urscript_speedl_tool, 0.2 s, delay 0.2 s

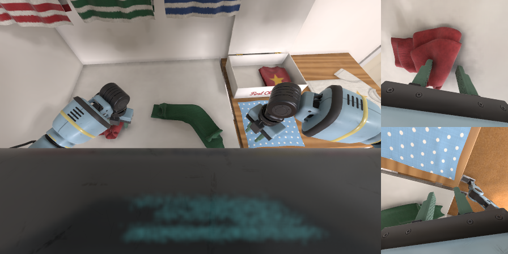R 243 514 243, 0 100 0, 54 1 -84, 40. L -325 585 329, -34 94 2, 94 34 -8, 50. Base. Head 0 62. Camera 728, 0 88 47, 100 0 0

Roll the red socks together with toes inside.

speedl(in_tool([0.000, 0.000, 0.000, 0.00, 0.00, 0.00]), a=5) # right
rq_move(163) # right
speedl(in_tool([0.000, -0.002, 0.005, 0.00, 0.00, 0.00]), a=5) # left
rq_move(151) # left
set_base([0.000, 0.000, 0.00])
set_head([0.00, 0.00])
